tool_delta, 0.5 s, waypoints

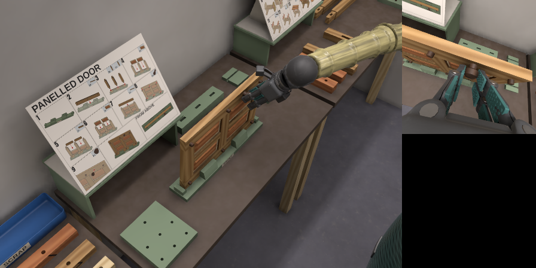R 170 931 972, -48 80 36, 60 0 80, 26. Camera 1187, 0 75 66, 100 0 0

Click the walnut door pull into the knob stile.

R509501504500495500474
